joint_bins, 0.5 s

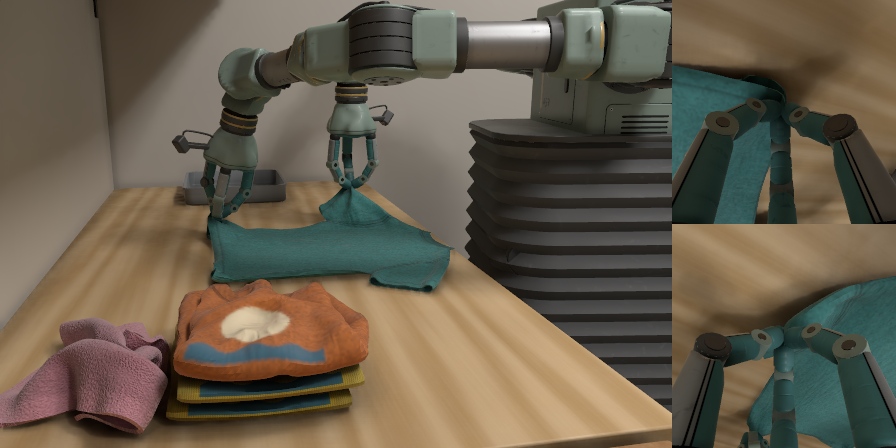R joints 99 28 -102 112 124 -98 14, 445 -103 78, 0 -3 -100, -14 99 -3, 2, tips 0 -9 144, 7 4 143, -8 4 143. L joints 92 5 -103 55 -109 75 0, 677 -1 47, 27 -14 -95, 83 -48 30, 0, tips 0 5 147, 9 -5 147, -1 -5 143. Torso joints 250. Base. Camera 479 1064 289, 0 -97 -24, -100 1 0

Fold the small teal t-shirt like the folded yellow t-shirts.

148 95 127 117 150 124 146 30 128 128 128 128 128 128 128 128 128 127 156 140 156 133 115 131 60 128 128 128 128 128 128 128 128 128 128 128 128 128
